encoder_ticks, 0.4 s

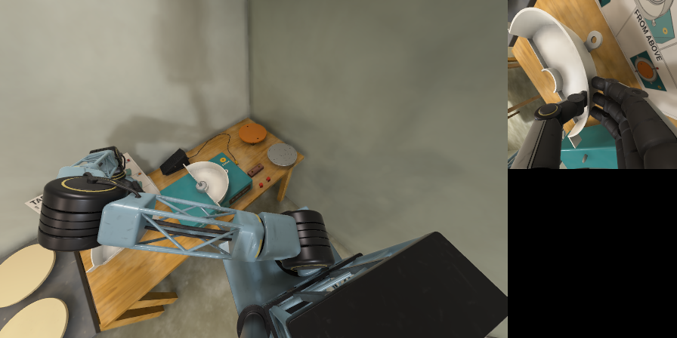R joints -69 65 -47 78 62 79 26, 549 577 842, -36 12 -92, 88 -27 -38, 0, tips 0 -14 176, 30 6 178, 0 9 178, -30 7 176. Torso joints 485. Camera 7 174 1627, 54 -23 -81, -40 -92 0
1264,2785,1515,2932,2749,2945,2341,0,0,-14,176,30,6,178,0,9,178,-30,7,176,485

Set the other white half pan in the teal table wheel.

1282,2782,1525,2917,2749,2974,2343,0,0,9,164,30,-6,172,0,-5,171,-30,-2,173,485
